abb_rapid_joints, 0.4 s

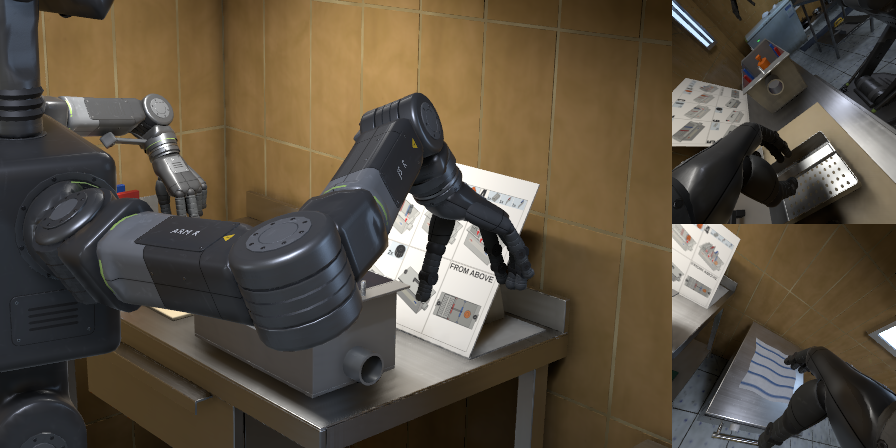R joints 124 77 -104 120 80 -75 44, 427 -332 274, 0 0 -100, 100 0 0, 96, tips 15 -12 123, 21 106 124, 4 106 125, -13 107 122, -28 104 102. L joints 87 75 -95 57 131 -87 -100, 406 543 104, 0 0 -100, -20 98 0, 28, tips 15 -25 124, 24 -69 126, 7 -68 126, -10 -40 66, -22 -39 60. Torso joints 322. Base. Camera -317 -1337 723, 47 83 -29, 87 -49 1
T_ROB_R: MoveAbsJ [124.3,76.8,-103.7,119.8,80.4,-75.4,44.2], vmax, fine, tool0;
T_ROB_R: g_MoveTo 96.0;
T_ROB_R: Set_thumb [15.0,-12.0,123.1];
T_ROB_R: Set_index [21.1,105.6,124.2];
T_ROB_R: Set_middle [4.0,106.3,125.3];
T_ROB_R: Set_ring [-12.5,106.7,121.6];
T_ROB_R: Set_little [-28.1,104.4,102.2];
T_ROB_L: MoveAbsJ [86.7,74.8,-94.7,56.8,130.6,-87.2,-100.4], vmax, fine, tool0;
T_ROB_L: g_MoveTo 28.4;
T_ROB_L: Set_thumb [14.9,-25.1,124.1];
T_ROB_L: Set_index [23.6,-68.6,125.5];
T_ROB_L: Set_middle [6.6,-68.4,125.6];
T_ROB_L: Set_ring [-9.9,-40.2,66.3];
T_ROB_L: Set_little [-21.6,-39.0,59.9];
Set_torso [322.1];
Set_base [0.0,0.0,0.0];

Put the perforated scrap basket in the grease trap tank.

T_ROB_R: Set_thumb [14.9,-12.0,123.1];
T_ROB_L: MoveAbsJ [85.1,74.4,-94.8,56.3,131.2,-86.1,-101.4], vmax, fine, tool0;
T_ROB_L: g_MoveTo 26.6;
T_ROB_L: Set_thumb [14.9,-26.1,124.1];
T_ROB_L: Set_index [23.6,-67.6,125.5];
T_ROB_L: Set_middle [6.6,-67.4,125.6];
T_ROB_L: Set_ring [-10.0,-40.3,67.0];
T_ROB_L: Set_little [-21.4,-39.1,59.9];
Set_base [0.1,-0.1,0.0];
